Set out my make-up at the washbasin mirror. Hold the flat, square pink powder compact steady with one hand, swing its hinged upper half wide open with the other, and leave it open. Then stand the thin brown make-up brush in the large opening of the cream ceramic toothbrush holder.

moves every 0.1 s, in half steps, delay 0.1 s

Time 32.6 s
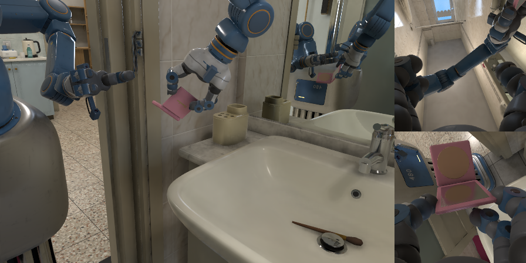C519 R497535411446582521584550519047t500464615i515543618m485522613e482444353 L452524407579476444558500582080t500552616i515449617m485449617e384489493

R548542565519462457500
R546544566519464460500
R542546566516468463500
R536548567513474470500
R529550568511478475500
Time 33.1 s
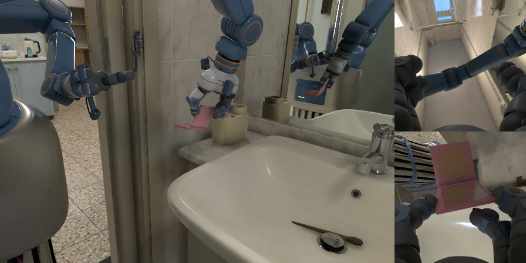C519 R510547429472593522584513553047t500464615i515543618m485522613e486452365 L452524407579476444558500582080t500552616i515449617m485449617e384489493

R525552569511482478500
R524552567510482481500
R526550566510482481500
R522544559508486482500
R516534544507490487500
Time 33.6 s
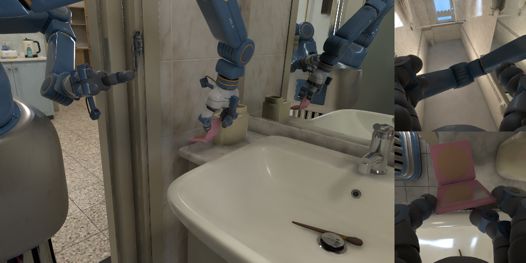C519 R518562449487595527572491569047t500464615i515543618m485522613e489468381 L452524407579476444558500582080t500552616i515449617m485449617e384489493

R510520526504494491500
hold
R500500500
hold
hold
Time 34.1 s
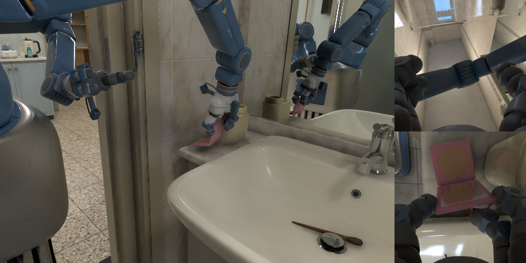C519 R519565453490595528570487570047t500464615i515543618m485522613e489471383 L452524407579476444558500582080t500552616i515449617m485449617e384489493

hold
hold
R499496498
hold
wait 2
R490514503503492505500
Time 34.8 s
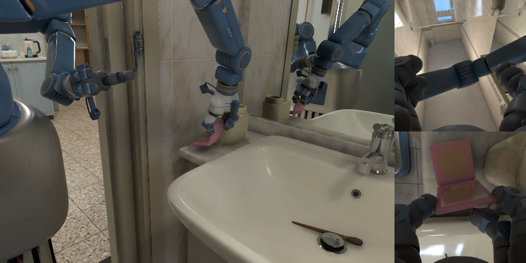C519 R519565453490595528570487570047t500464615i515543618m485522613e489470383 L452524407579476444558500582080t500552616i515449617m485449617e384489493

R483526507505484509500
R491532505508488514500
R502528499510496517500
R508524493511500519500
R509516495511500519500
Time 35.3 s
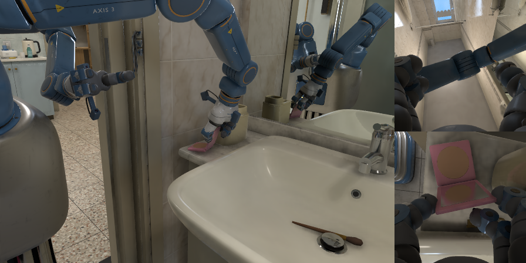C519 R518572453475591534566490575047t500464615i515543618m485522613e493483381 L452524407579476444558500582080t500552616i515449617m485449617e384489493

R507512496510500517500
R505508497508500514500
hold
R500498500502500503500
hold
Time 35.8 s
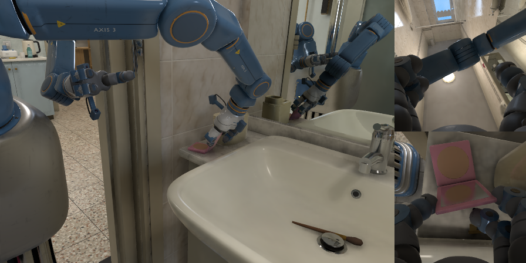C519 R519574453466586539567493574047t500464615i515543618m485522613e494490379 L452524407579476444558500582080t500552616i515449617m485449617e384489493

R499500498
Rt500512497i498481496
R499498498t500504499i499493499
R500496500t500499500i500500501m500501500
Rt500499500i500501500m500502500
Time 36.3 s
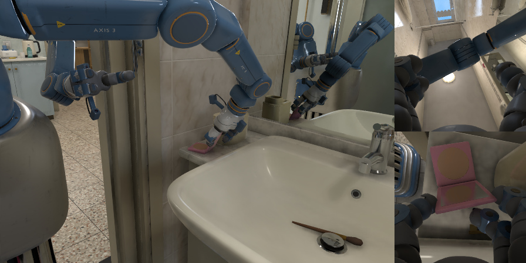C519 R519574452466586539567493574048t500463615i515544618m485522613e494490379 L452524407579476444558500582080t500552616i515449617m485449617e384489493

Rt500498500i500501500m500503500
Rt500498500i500502500
R499496498t500494500i500505500m500509502
R500484496t500488500i500511499m500520503
R504468491t500490500i500508499m500521503
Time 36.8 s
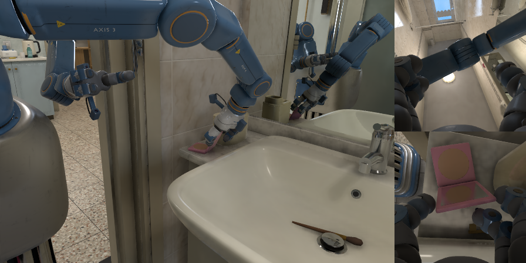C519 R519572452466586539567493574060t500457615i515549618m485530615e494489379 L452524407579476444558500582080t500552616i515449617m485449617e384489493

R509448475i500504499m500517502
R510436460t500497500i500499500m500511501
R510436453i500497500
R509448456i500496500
R506470474i500496500
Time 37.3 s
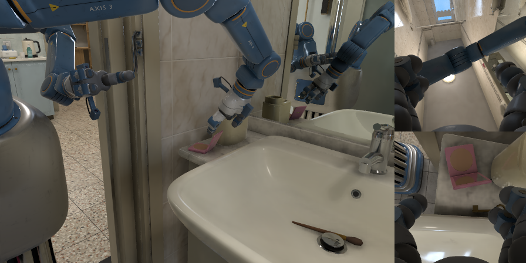C519 R522558443466586539567493574077t500450615i515552617m485547617e495476369 L452524407579476444558500582080t500552616i515449617m485449617e384489493

hold
Rm500501500
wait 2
R499498498
Rt500498501i500500501m500502501
Rt500493503i500506502m500507502
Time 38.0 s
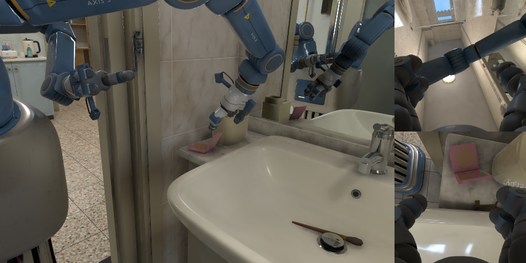C519 R522556441466586539567493574076t500450616i515549617m485548617e495475368 L452524407579476444558500582080t500552616i515449617m485449617e384489493

Rt500485503i500512502m500514502
Rt500481500i500519500m500519500
Rt500486499i500514499m500514499
Rt500491497i500510498m500509498
Rt500495498i500505499m500505499
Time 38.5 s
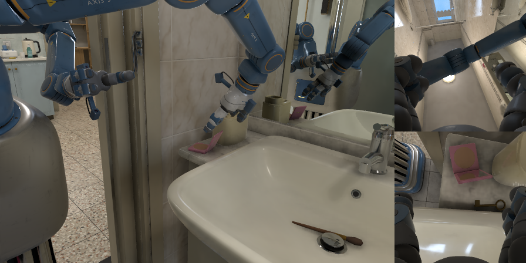C519 R522556441466586539567493574114t500431617i515567618m485567618e495475368 L452524407579476444558500582080t500552616i515449617m485449617e384489493

Ri500503499
hold
R506498494496506500500t500504500i500494500m500494500
R516494484490516503500t500512500i500489500m500488500
R528490473486532508500t500512500i500489499e500492488
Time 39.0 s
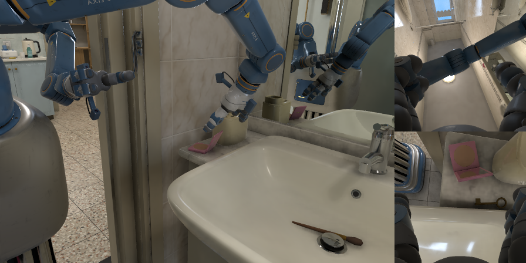C519 R523556441467586538569495572115t500430616i515567618m485568618e495475369 L452524407579476444558500582080t500552616i515449617m485449617e384489493

R538492462478546510500t500511499i500490499m500491499
R541492459475556512500t500510499i500490499m500490499
R537492461475560512500t500511500i500489500m500490500
R537494461475562512500t500512499i500488498m500489499
R537496461474562510500t500512496i500488496m500488496
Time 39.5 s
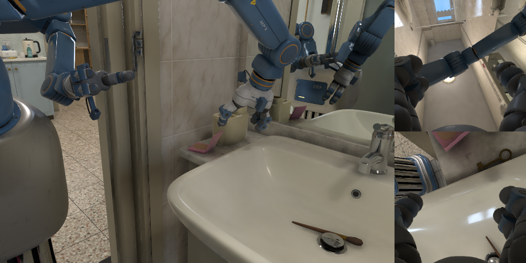C519 R534554429475591533595517525079t500448616i515550617m485551618e494470367 L452524407579476444558500582080t500552616i515449617m485449617e384489493

R536496459475564509500t500512494i500488494m500488495
R536500459478564510500t500513493i500487494m500487493
R538500458480564509500t500512494i500488495m500488494
R538502458481564506500t500512497i500488497m500488496
R538504458482566505500t500511498i500489498m500489498
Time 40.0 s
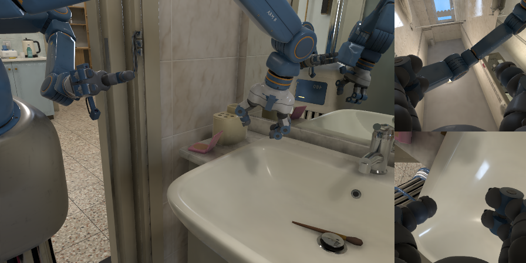C519 R544554418485595526589524463045t500466609i515533610m485533610e493468369 L452524407579476444558500582080t500552616i515449617m485449617e384489493

R539504460482566505500t500511499m500489499
R537506461484566504500t500506500m500495500
R537508463486566503500t500505500i500495500m500495500
R537510463488568502500t500501500i500499500m500499500
R536512466488568500500t500505497i500496498m500495498
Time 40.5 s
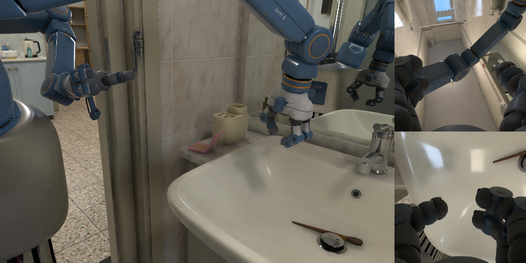C519 R554556408493598519554519418027t500475608i515524609m485525610e493469370 L452524407579476444558500582080t500552616i515449617m485449617e384489493

R535514469490568499500t500501500i500499500m500499500
R533516472490566499500t500505498i500496499m500496499
R532518475492568498500t500500501i500499501m500499501
R532518480495568496500t500502500i500499500m500498500
R532522484496566497500t500498501m500500501
